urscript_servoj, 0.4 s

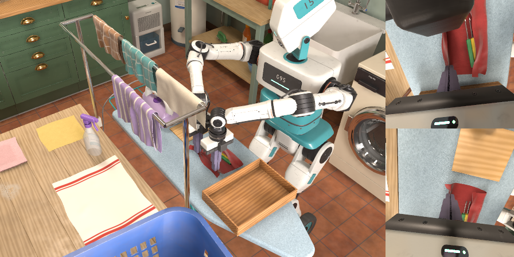R joints 106 19 -109 76 -73 80 145, 536 -95 903, 2 -1 -100, -100 1 -2, 2. L joints 113 2 -126 63 -53 72 132, 552 35 907, 2 0 -100, -99 10 -2, 2. Torso joints 307. Base. Camera 1356 843 2102, -49 -58 -66, -76 65 -1
servoj([1.8427, 0.3244, -1.9030, 1.3317, -1.2775, 1.3975, 2.5224]) # right
rq_move(251) # right
servoj([1.9756, 0.0392, -2.2008, 1.1044, -0.9210, 1.2631, 2.3001]) # left
rq_move(251) # left
set_torso([0.307])
set_base([0.000, 0.000, 0.0000])

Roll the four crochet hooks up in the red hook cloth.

servoj([1.8926, 0.3569, -1.8948, 1.4300, -1.2922, 1.3956, 2.5704]) # right
rq_move(249) # right
servoj([2.0628, 0.0831, -2.1916, 1.2376, -0.9284, 1.2394, 2.3666]) # left
rq_move(249) # left
